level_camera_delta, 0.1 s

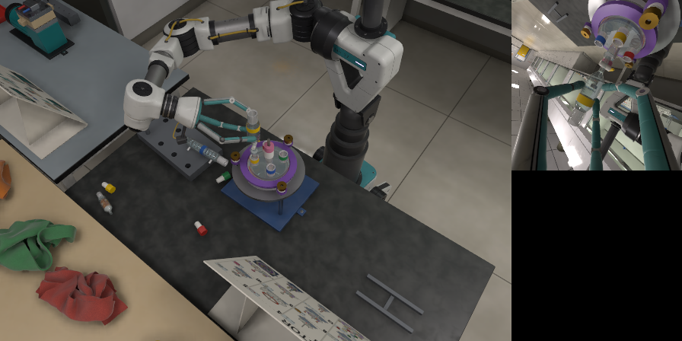R -29 822 701, 94 35 -4, 4 0 100, 35, tips 0 -34 201, 18 8 199, -17 8 199. Base. Camera 1130, -2 82 57, 100 2 0

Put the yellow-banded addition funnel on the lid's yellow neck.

R500501501500500502485t500507499i498495499m502494499 B500500500
